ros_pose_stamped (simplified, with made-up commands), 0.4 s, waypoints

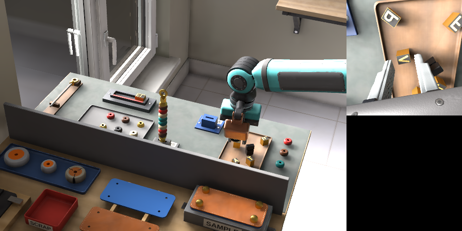R 553 -14 40, 0 0 -100, -97 -24 0, 32. Base. Camera 137 1263 1127, 35 -71 -60, -89 -46 3
pose: {position: {x: 0.5527, y: -0.0138, z: 0.0405}, orientation: {x: -0.787, y: 0.617, z: 0.001, w: 0.002}}
gripper: {position: 0.0323}
base: {forward: 0.0000, left: 0.0000, turn_left: 0.000}

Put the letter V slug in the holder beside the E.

pose: {position: {x: 0.5524, y: -0.0131, z: 0.0284}, orientation: {x: -0.790, y: 0.614, z: 0.001, w: 0.002}}
gripper: {position: 0.0123}
base: {forward: 0.0000, left: 0.0002, turn_left: 0.000}
